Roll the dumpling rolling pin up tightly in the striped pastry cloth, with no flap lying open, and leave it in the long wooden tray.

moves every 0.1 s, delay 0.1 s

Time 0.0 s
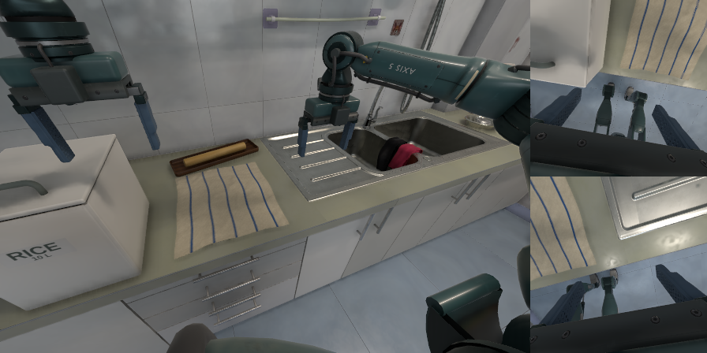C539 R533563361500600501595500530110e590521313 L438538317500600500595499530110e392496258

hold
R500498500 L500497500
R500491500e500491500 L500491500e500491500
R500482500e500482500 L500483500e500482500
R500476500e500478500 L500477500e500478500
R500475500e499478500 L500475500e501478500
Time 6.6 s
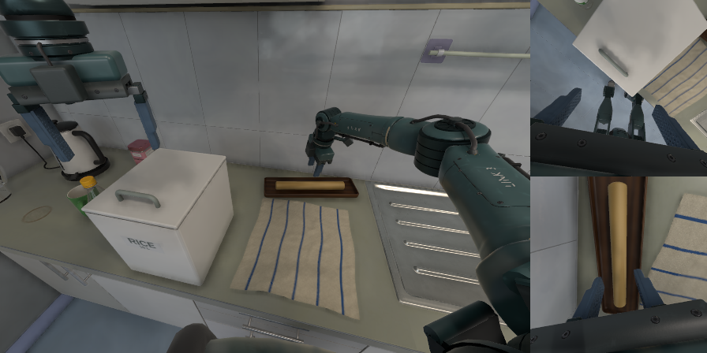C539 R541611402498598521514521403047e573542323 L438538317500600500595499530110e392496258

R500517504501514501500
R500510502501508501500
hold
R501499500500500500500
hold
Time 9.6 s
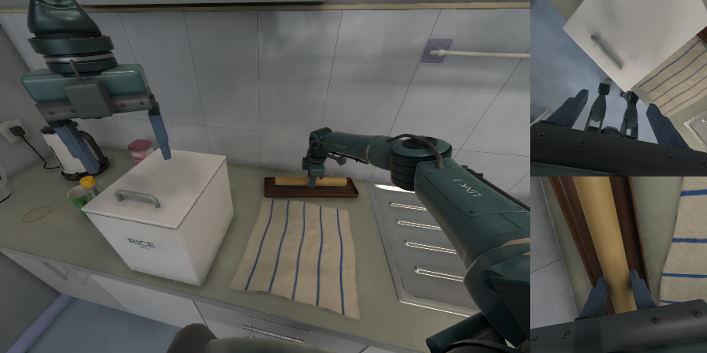C539 R540622402501598520497520402034e566550325 L447543314500600500592500540086e394495259

R487487452495504501500 L541521486500487500460e520491509
R486497447495504500500e527485489 L541523486500486500464e521493511
R486500447496504500500 L538527487500486500500e522496513
R485502447496504501500 L535532489500485499500e522498514
R485504447495503501500 L531536491500485499500
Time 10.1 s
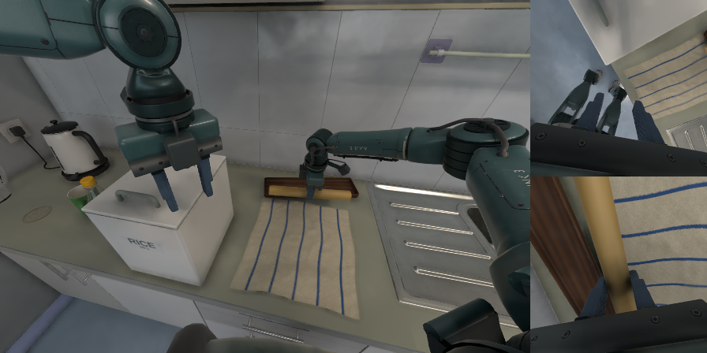C539 R533617376501599513489513401034e583539319 L469556306500600500579500562041e405492265

R485506447495503501500 L525540493500485500500
R486508448496504500500 L519543495500485500500
R486509448496504500500 L513546497500485500500e518508515
R486509449496504501500 L509548498500486499500e517510514
R486508449496503501500 L505548501501486499500
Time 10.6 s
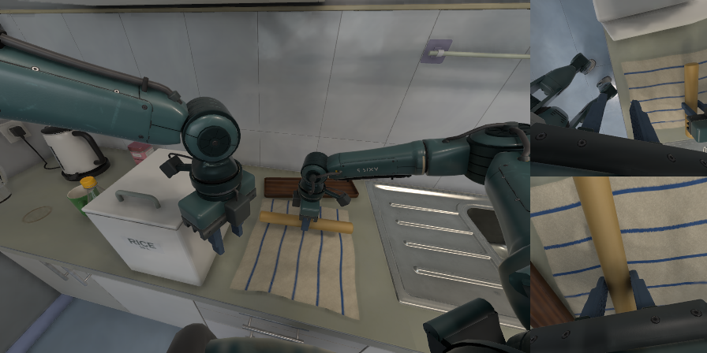C539 R525622347501600506482506402034e589540316 L480580303499600500558501582036e417495274

R486508451496503500500 L502548502500487500500
R489507461496503500500e495501503 L500548502500487500500
R493505472e496501502 L500549502501487500500e507511509
R496501486499501500500 L500548502500487500500e518520515
L501545502500488500500
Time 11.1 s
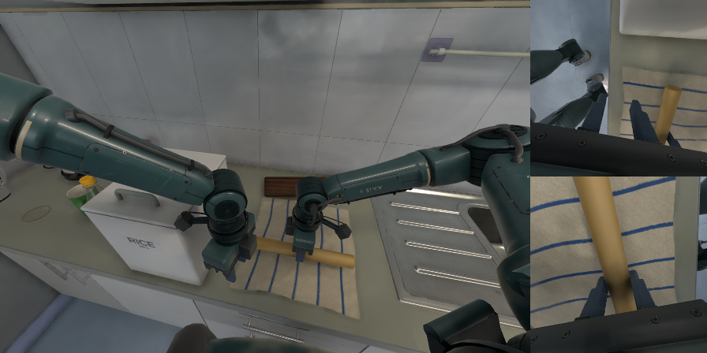C539 R520625326500600500478500403034e589541316 L481607304500600500535500594036e425503282

L501535502500491500500
L500523501500494500500
L500511500501497500500
hold
L500500500500500500500
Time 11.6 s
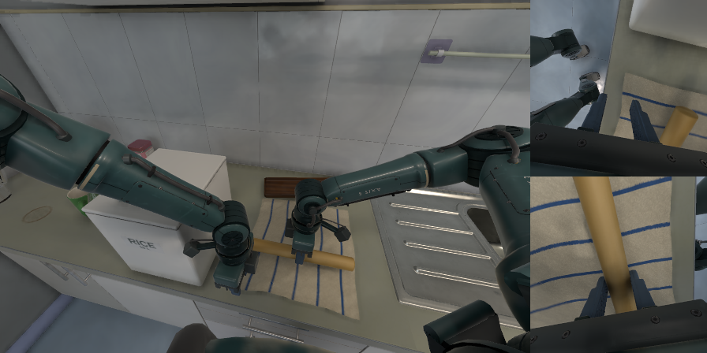C539 R519625326500600500477500403034e588541317 L481622305500600500523500597036e431513288

hold
R499500500
R497500500 L498499500 B499499498
R494499501500499500500 L495499500500499500500 B499498496
R490499502500498500500 L491500500500498500500 B498496493
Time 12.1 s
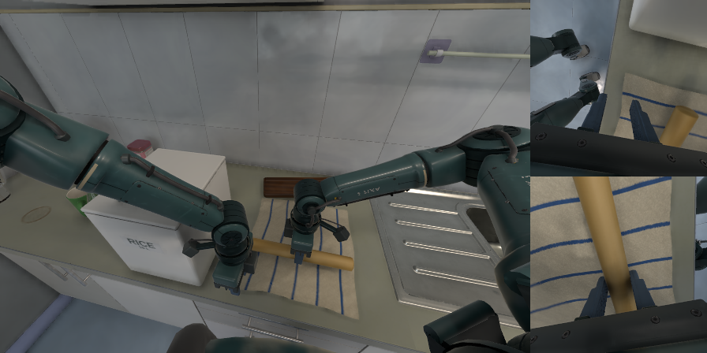C539 R518625326500600500478500402034e587541317 L480621305500600500522500597036e430513288

R486500502500498500500 L487500499500498500500 B497494490
R483500502500497501500 L484500499500498500500 B497493487
R480499502500497501500 L482500498500497500500 B496492485
R476499503500497500500 L479500498500496500500e489494495 B495490483
R475499503500496500500 L478500497500496500500 B495489482
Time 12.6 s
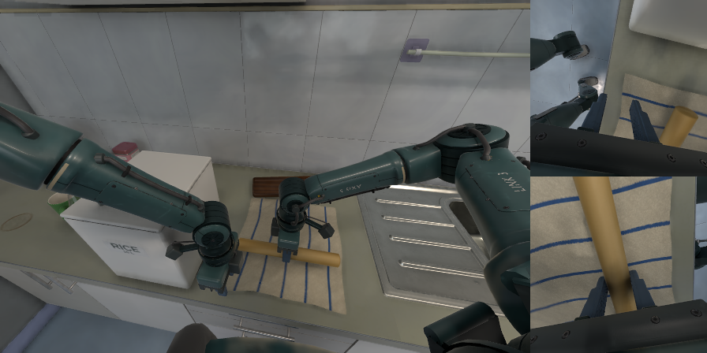C539 R508625327500600500483500401034e578542322 L471621304500600500517500599036e424511285

R473500502500496500500 L476500497500496501500 B495488480
R470500502500496500500 L474500496500496500500 B494488478
R469499502500495500500 L474500496500496500500 B494487478
R469499501500495501500 L473500495500496500500 B494487478
R469499501500496501500 L473500495500496500500 B494487478
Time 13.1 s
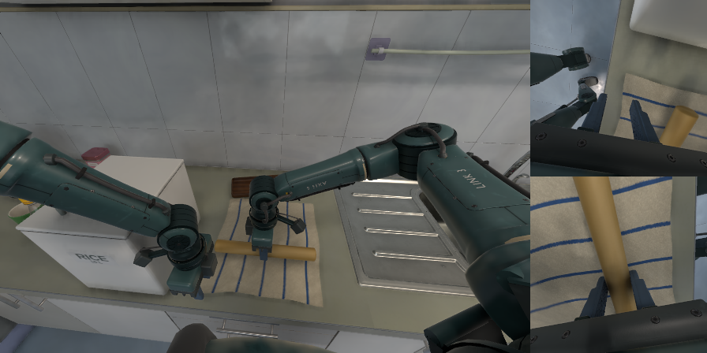C539 R491625328500600500491500400034e562544326 L457621302500600500509500600036e414508281

R470500500500496500500 L474500495500495500500e485494491 B494488478
R471499499501496500500 L475500494500495501500 B494488479
R473499499501496500500 L477500494500496500500 B495488480
R475499499500496500500 L479500494500497500500e479502489 B495489481
R478500499500497500500 L480500495499497500500e477505489 B496491483
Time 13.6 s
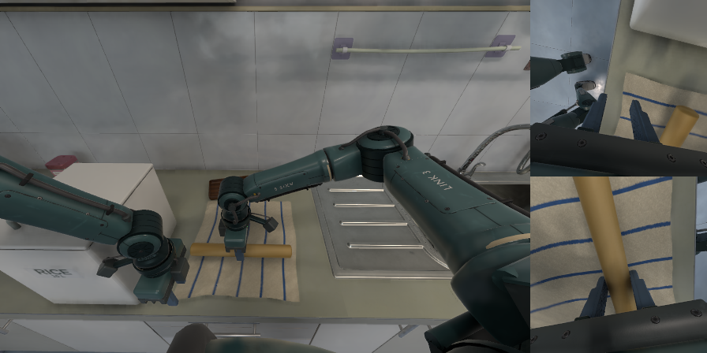C539 R477625328500600500498500400034e548546327 L444621300500600500502500600036e406506277

R481500499500497500500 L483500495499497500500e479506490 B496492486
R484499499 L487500496500498500500e483505491 B497493489
R488499499500498501500 L490500497500498500500e488504493 B498495491
R491499499 L493500498e492502495 B498497493
R495500500 L496500499e496502498 B499498496
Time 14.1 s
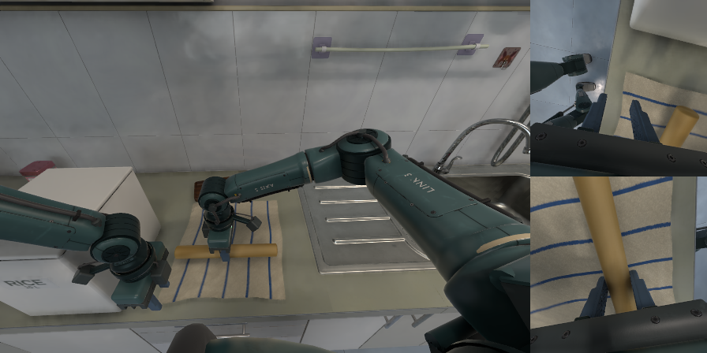C539 R468625327499600500503500400034e540547326 L436621297500600499497501600036e396509271

Le498501499
R500499500
hold
L500500500
hold
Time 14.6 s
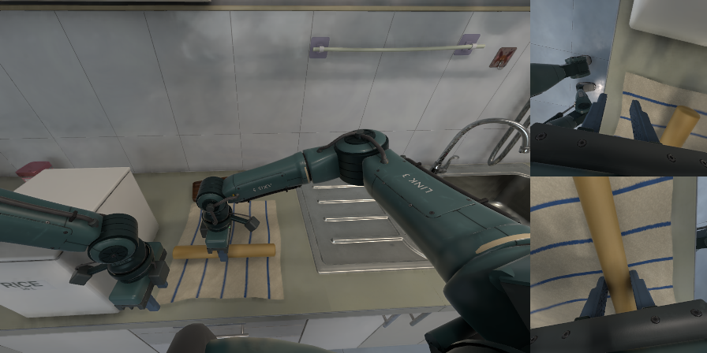C539 R468625327499600500503500400034e540547326 L436621297500600499497501600036e395509271

hold
R498509499
R496519498
R496520498500500499500
R498516499500500499516
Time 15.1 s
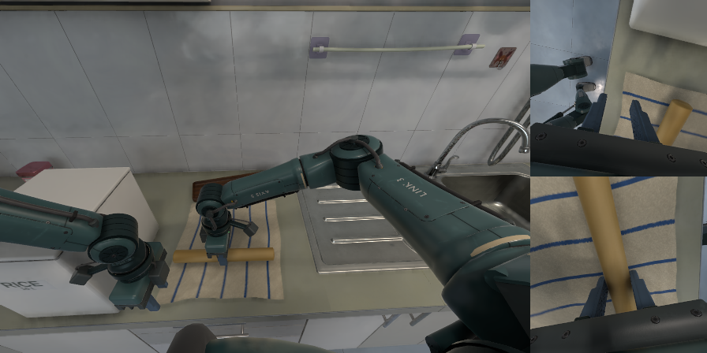C539 R466632327500600500503500400034e537551326 L436621297500600499497501600036e395509271

R500509499500500500500
hold
R500500500
hold
hold
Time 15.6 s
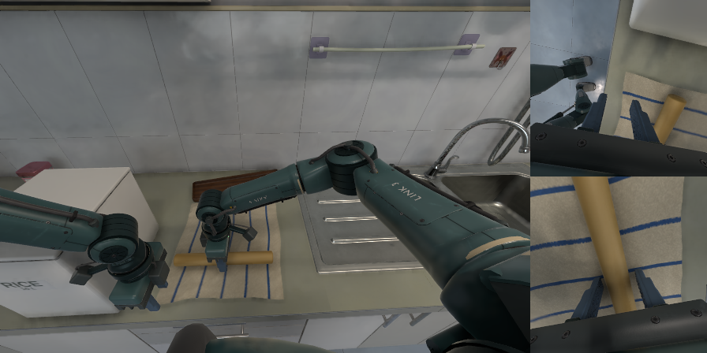C539 R466634326500600500503500400050e537552325 L436621297500600499497501600036e395509271

R500492500 L501501501
R501482500 L502503502e496507501
R507475496 L503505504e495512502
R514474490 L503507505e496513503
R525483483 L505508506e497515504
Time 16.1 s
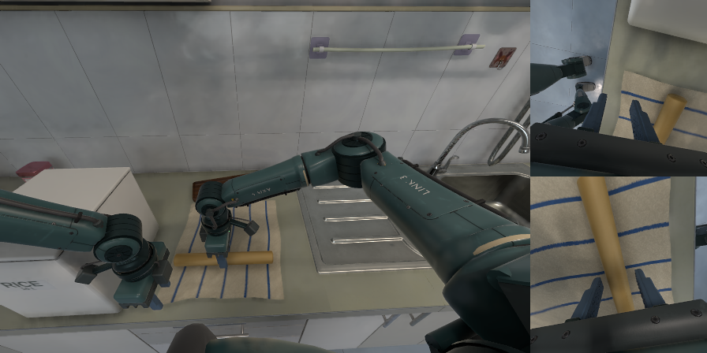C539 R469624324500600500503500400050e541546327 L438623299500600499497501600036e394513272

R534496477500500500486 L506509508e497517505
R537505475 L506510508e496521505
R537508475 L506510508e496521504
R535512475 L505509507501500500500e499518504
R533514477 L504507506e498514502
